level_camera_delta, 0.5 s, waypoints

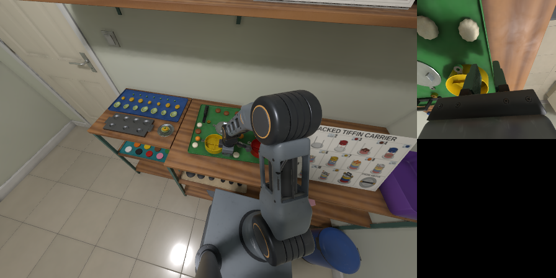R 101 672 378, 0 100 1, -17 1 -99, 26. Base. Head 14 55. Camera 744, 0 82 57, 100 0 0

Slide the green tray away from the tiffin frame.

R498554493500500500500 B500500500
